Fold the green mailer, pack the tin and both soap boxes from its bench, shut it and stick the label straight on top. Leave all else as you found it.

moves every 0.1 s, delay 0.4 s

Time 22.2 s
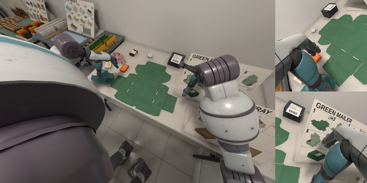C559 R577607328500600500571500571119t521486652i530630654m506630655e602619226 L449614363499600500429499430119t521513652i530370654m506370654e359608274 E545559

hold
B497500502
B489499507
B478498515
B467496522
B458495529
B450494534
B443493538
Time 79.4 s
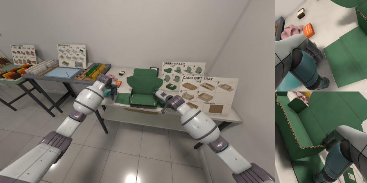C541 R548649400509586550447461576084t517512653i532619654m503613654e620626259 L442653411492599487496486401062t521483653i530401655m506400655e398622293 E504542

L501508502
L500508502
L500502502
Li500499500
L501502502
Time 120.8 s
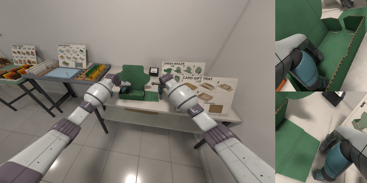C541 R554653417505599486516514598062t521517653i529599655m506599655e598612297 L473656424501600499433500426056t521480653i530404655m506404654e407614306 E504542

Ri502500500
hold
hold
R499504503 Lt501496501
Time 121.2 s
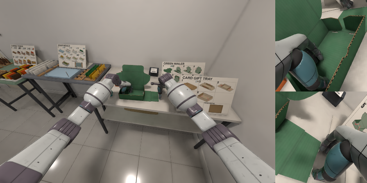C541 R554653417505599485516513598062t521517653i529599655m506599655e598612297 L473656424501600499433499426056t521481653i530404654m506404654e407614306 E504542

hold
R499502501504497501500
R501500499510492502500 Li500499500
R502500498515491504500
R502502498517492506500
R502504498516494508500i502500500
R501504499516497510500 Lm500492503
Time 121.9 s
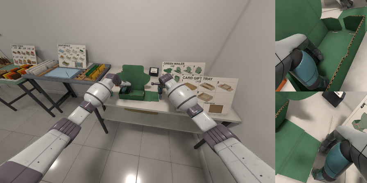C541 R554652416505599490513509599062t522517653i529600655m506599655e602614293 L473656423500600498433499426056t521480654i530404654m506404654e407614307 E504542

R500505499514500512500
R498505499510504515500
R496504500507507516500 Lt502497500
R495504501505510515500 Li501500501
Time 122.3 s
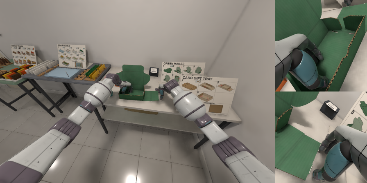C541 R555651416496599514505486599062t521517653i530599655m506599655e610621279 L473656424500600498433499426056t521480654i530404654m506404654e407614307 E504542

R493500501504512515500
R492494501503512515500i501499500
R491486502502509514500e486511493 Lt501496499
R490478503500506513500e492504500
